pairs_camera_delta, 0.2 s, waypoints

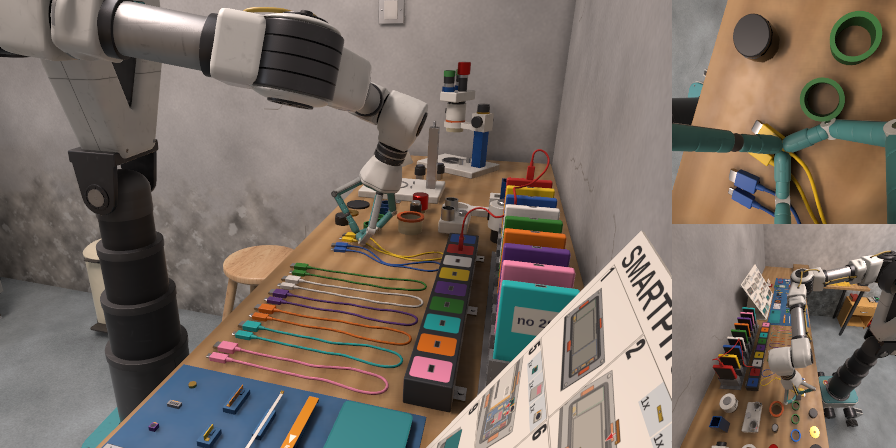R 42 42 1071, -29 83 48, 85 46 -27, 3, tips 0 -8 165, 6 2 168, -9 4 167. Base. Camera 409, -1 -93 -36

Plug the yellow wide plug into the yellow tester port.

position x=+0 y=-13 z=-5 grip=-3 thumb thumb_x=+0 thumb_y=+2 thumb_z=+0 index index_x=-6 index_y=-3 index_z=-4 middle middle_x=+5 middle_y=-2 middle_z=-3 | base forward=+0 left=+0 turn_left=+0.0
